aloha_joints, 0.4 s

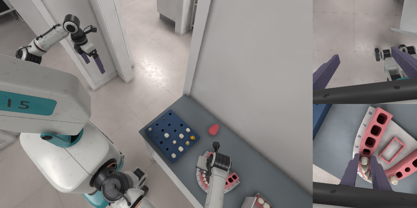R joints 94 93 -98 110 -91 87 1, 343 -480 908, 0 1 -100, 29 -96 -1, 27. L joints 125 61 -94 101 112 -113 43, 400 330 1145, 0 0 -100, 0 -100 0, 128. Torso joints 364. Base. Camera 131 -388 1786, 37 35 -86, 62 -78 -5
[2.176, 1.071, -1.641, 1.755, 1.958, -1.964, 0.752, 1.00, 1.641, 1.627, -1.708, 1.926, -1.588, 1.512, 0.009, 0.21, 0.364, 0.000, 0.000, 0.000]

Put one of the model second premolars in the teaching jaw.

[2.176, 1.071, -1.641, 1.754, 1.958, -1.964, 0.751, 1.00, 1.671, 1.619, -1.653, 1.938, -1.560, 1.592, -0.007, 0.19, 0.364, 0.000, 0.000, 0.000]
